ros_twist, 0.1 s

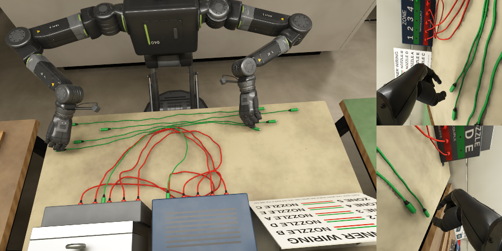R 481 -436 56, 7 -62 -78, 99 10 1, 11, tips 15 28 124, 15 66 126, 7 43 74, -10 41 66, -22 39 59. L 438 344 57, 28 55 -79, -89 45 -1, 11, tips 15 -29 124, 16 -66 125, 6 -43 74, -10 -41 66, -21 -39 59. Base. Camera 881 63 887, -47 1 -88, 6 100 -2

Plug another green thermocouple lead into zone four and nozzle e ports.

right_twist: {linear: {x: 0.003, y: -0.003, z: -0.017}, angular: {x: -0.12, y: 0.00, z: 0.00}}
right_gripper: {position: 0.011}
right_thumb: {thumb_x: 0.000, thumb_y: 0.000, thumb_z: 0.000}
right_index: {index_x: 0.000, index_y: 0.000, index_z: 0.000}
right_middle: {middle_x: 0.000, middle_y: 0.000, middle_z: 0.000}
right_ring: {ring_x: 0.000, ring_y: 0.000, ring_z: 0.000}
right_little: {little_x: 0.000, little_y: 0.000, little_z: 0.000}
left_twist: {linear: {x: 0.004, y: 0.001, z: -0.015}, angular: {x: 0.19, y: -0.06, z: 0.00}}
left_gripper: {position: 0.010}
left_thumb: {thumb_x: 0.000, thumb_y: 0.000, thumb_z: 0.000}
left_index: {index_x: 0.000, index_y: 0.000, index_z: 0.000}
left_middle: {middle_x: 0.000, middle_y: 0.000, middle_z: 0.000}
left_ring: {ring_x: 0.000, ring_y: 0.000, ring_z: 0.000}
left_little: {little_x: 0.000, little_y: 0.000, little_z: 0.000}
cmd_vel: {linear: {x: 0.000, y: 0.000}, angular: {z: 0.00}}
